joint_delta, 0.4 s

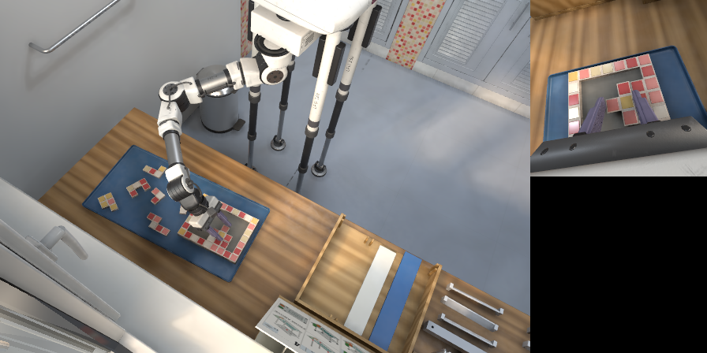R joints 41 81 -91 92 -68 64 -56, 756 196 42, -12 62 -77, 98 18 0, 48. Torso joints 566. Base. Camera 1126 572 1263, -44 -28 -85, -60 80 5

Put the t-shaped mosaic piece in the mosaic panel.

R500500500500500500500515
